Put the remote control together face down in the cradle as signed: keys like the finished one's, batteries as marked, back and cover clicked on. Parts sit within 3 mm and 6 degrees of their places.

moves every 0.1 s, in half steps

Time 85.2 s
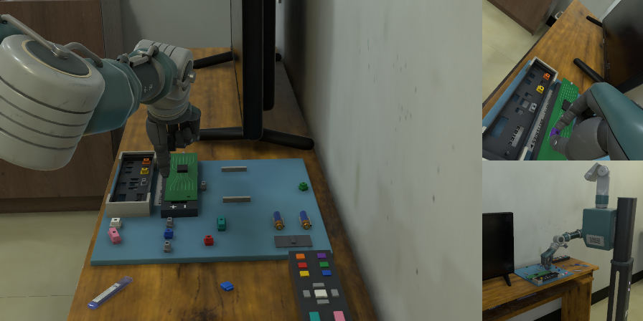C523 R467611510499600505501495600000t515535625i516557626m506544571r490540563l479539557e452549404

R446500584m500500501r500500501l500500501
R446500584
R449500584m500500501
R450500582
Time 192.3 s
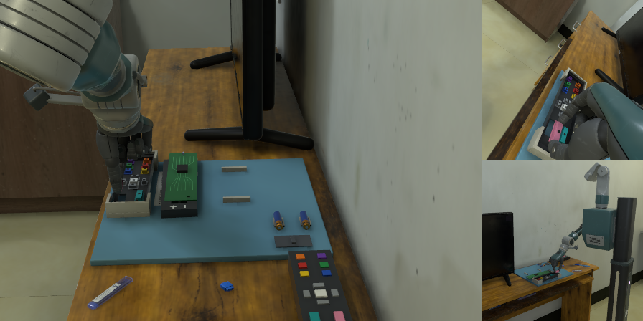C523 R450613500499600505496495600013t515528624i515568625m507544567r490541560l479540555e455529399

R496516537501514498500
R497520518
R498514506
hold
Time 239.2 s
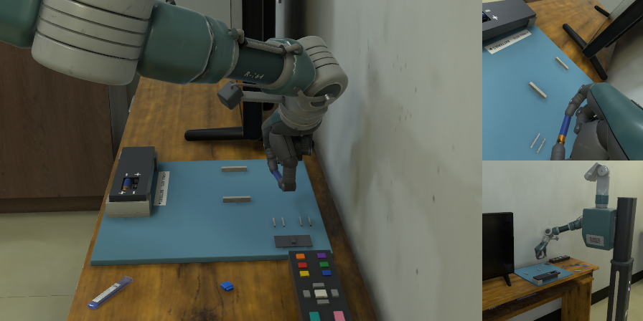C523 R510611489500600498478502597024t516520606i517574607m507544565r490541559l479541552e463533415

R432498521499436502500
R441498518500428503500
R448500515500426503500
R453500516500424500500e518502554
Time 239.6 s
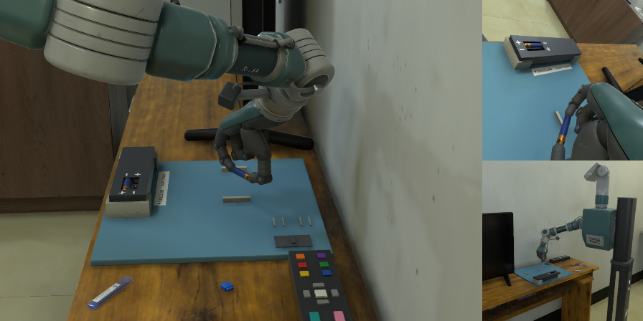C523 R497610492500600499434501575025t516520606i517574607m507545565r490541558l479541552e465535420

R454500514500424500500e519498557
R454498514500424500500e515498555
R455500512499424502500e513500555
R454498514499424502500e511498554
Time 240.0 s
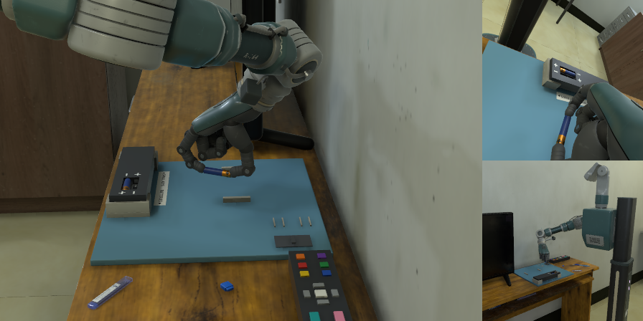C523 R488610495500600499404500529025t516520606i517574607m507545565r490541558l479541552e468535431

R454500514500424500500e511496554
R454498514500424500500
R454498514498424499500
R454500514498424499500
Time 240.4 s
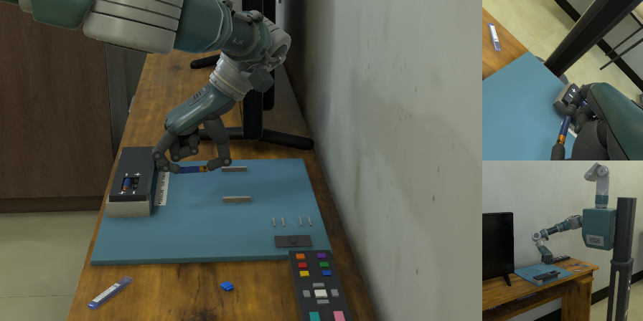C523 R479610498500600499403500475025t516520606i517574607m507545565r490541558l479541552e470534441

R454500514500424500500
R454500514499424502500e503490544
R452500513499424502500e503486544
R454498514500424500500
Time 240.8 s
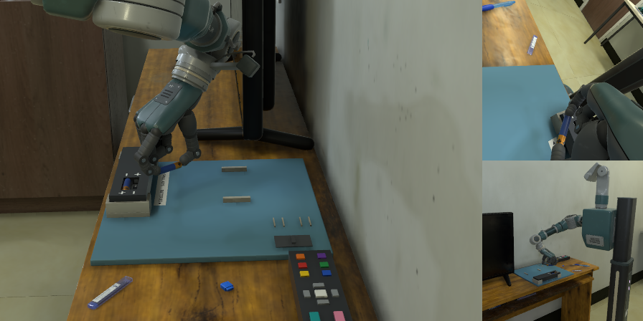C523 R470610500500600499431499428025t516520606i517574607m507545565r490541558l479541552e470532449

R454498514500426500500
R455500512500426500500
R455502512500428500500e499488536
R460504511500438500500
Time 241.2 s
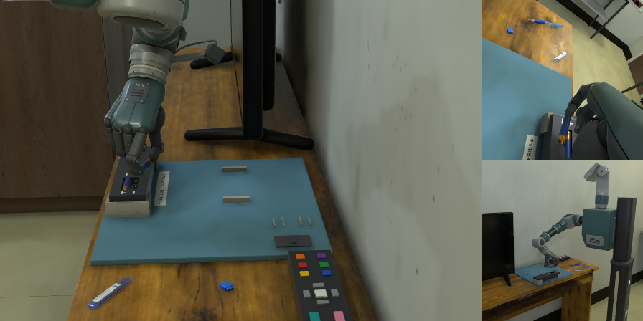C523 R461611503500600500478500402025t516520606i517574607m507545565r490541558l479541552e470530456

R467508509498450499500
R479516505498468499500
R489518505500484500500t502504499i500497500r499501499
R496514502
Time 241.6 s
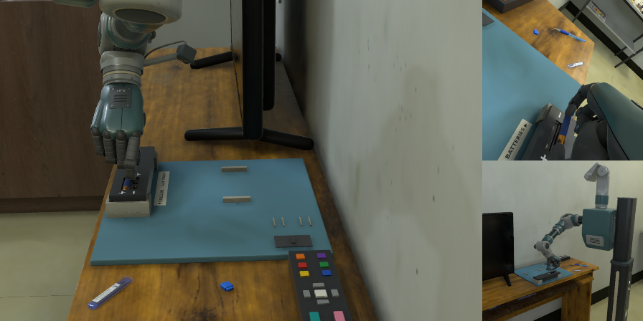C523 R456613504500600499504499400025t516519606i517574607m507545565r490542558l479541552e469530461

hold
R497500500500500500500
hold
R497500500
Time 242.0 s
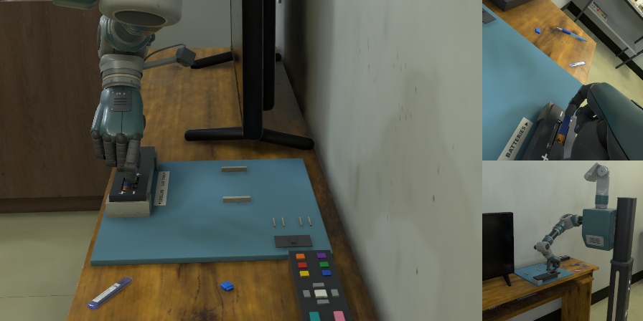C523 R456614504500600499505499400025t517520606i517574608m507545565r490542557l479541552e469531461

R499508504
R499514504501498498500
R499516504
R498514503
